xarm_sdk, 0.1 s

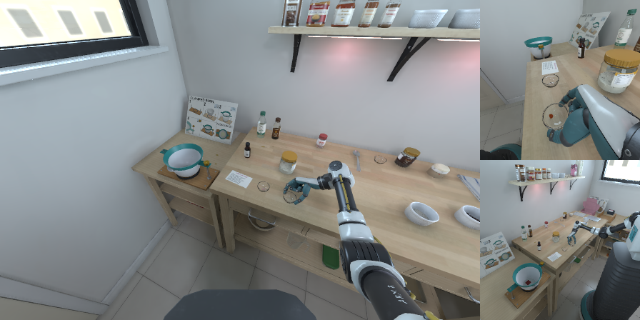R 518 -238 104, -36 56 -75, 84 54 0, 34, tips 17 14 124, 15 80 125, 7 45 62, -10 43 56, -22 41 51. Base. Head 0 41. Camera 78 -5 719, 75 0 -66, 0 -100 0
arm.set_servo_cartesian([517.9, -238.4, 103.6, 179.8, -41.3, 123.0])
arm.set_gripper_position(302)
arm.move_thumb(16.7, 13.5, 124.4)
arm.move_index(15.4, 80.1, 125.4)
arm.move_middle(6.6, 45.1, 62.5)
arm.move_ring(-9.9, 43.2, 55.6)
arm.move_little(-21.7, 41.4, 51.0)
base.move(0.0, 0.0, 0.0)
head.move(0.0, 41.2)

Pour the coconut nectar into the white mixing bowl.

arm.set_servo_cartesian([517.9, -237.9, 102.9, 179.8, -41.3, 122.9])
arm.set_gripper_position(169)
arm.move_thumb(16.7, 26.6, 122.8)
arm.move_index(16.4, 67.3, 124.2)
arm.move_middle(6.6, 45.2, 62.4)
arm.move_ring(-10.1, 43.0, 55.6)
arm.move_little(-21.1, 41.0, 51.4)
